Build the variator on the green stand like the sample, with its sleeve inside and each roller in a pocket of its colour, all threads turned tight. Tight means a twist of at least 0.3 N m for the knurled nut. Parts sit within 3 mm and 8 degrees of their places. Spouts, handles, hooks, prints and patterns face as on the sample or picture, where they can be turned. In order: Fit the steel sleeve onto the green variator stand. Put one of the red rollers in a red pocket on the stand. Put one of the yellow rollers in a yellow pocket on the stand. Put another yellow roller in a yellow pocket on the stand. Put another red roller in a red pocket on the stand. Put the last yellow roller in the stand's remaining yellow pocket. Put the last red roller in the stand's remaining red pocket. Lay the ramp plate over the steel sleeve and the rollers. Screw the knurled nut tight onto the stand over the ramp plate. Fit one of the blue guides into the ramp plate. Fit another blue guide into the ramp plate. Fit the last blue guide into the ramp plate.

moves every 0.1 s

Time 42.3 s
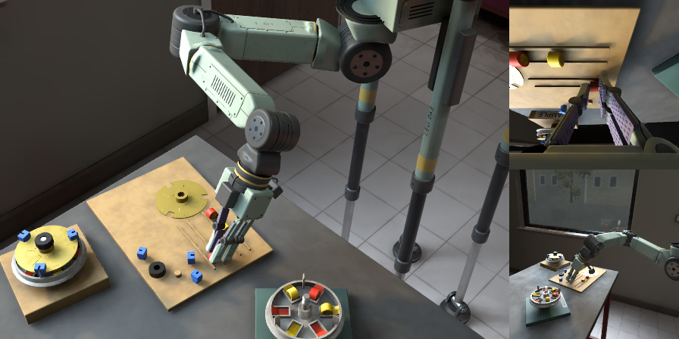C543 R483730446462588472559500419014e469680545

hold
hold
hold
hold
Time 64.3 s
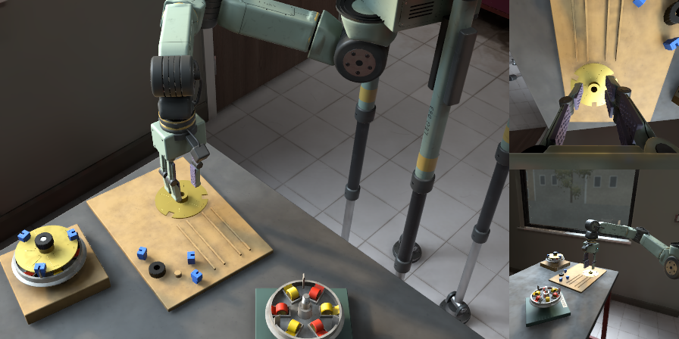C543 R465723481500600500419500441037e470676570

R494508508
R497505504
R499503501500499500500
R500502500
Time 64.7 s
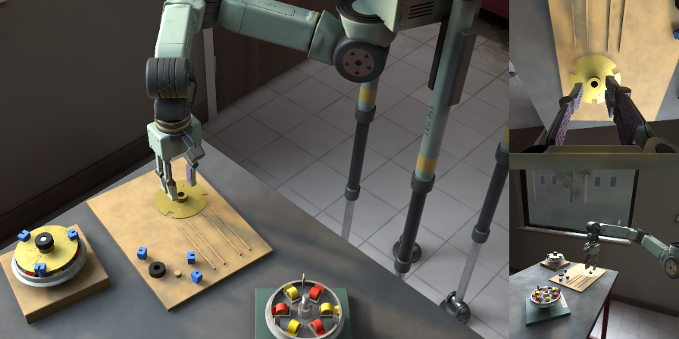C543 R463725483500600500420500440037e470677573

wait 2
R500500500
hold
R500500500500501500500
R500501500500504500500
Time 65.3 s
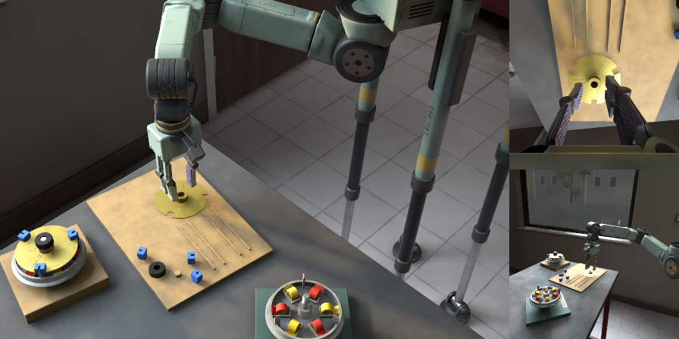C543 R463726483500600500419500441037e470678573

R500503500500508500500
R499505500500513500500
R499506500500515500500
R500508500500514500500
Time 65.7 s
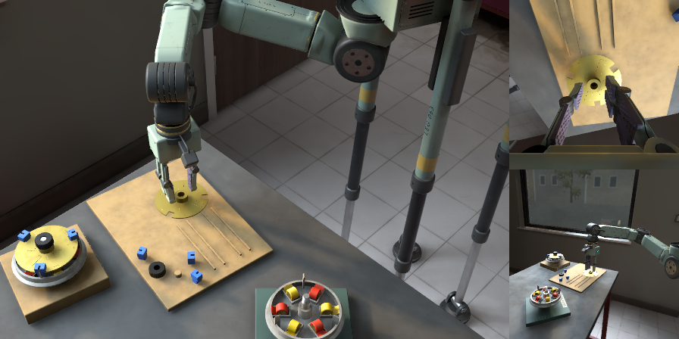C543 R463728483500600500410500457037e470677573

R500510500500512501500
R500509500500507501500
R500506500
hold
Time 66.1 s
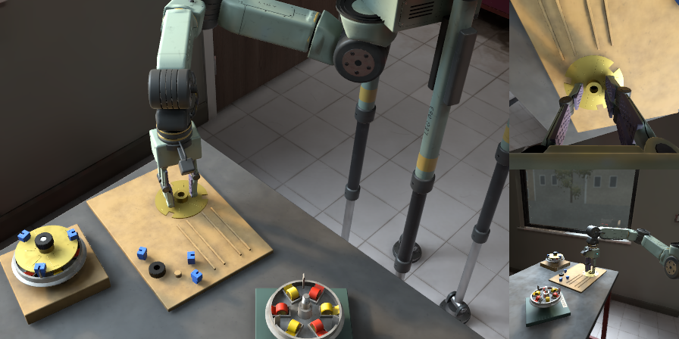C543 R463731483499600500406499465037e470678573

hold
R500500500500500499463
hold
R500500500500500500500
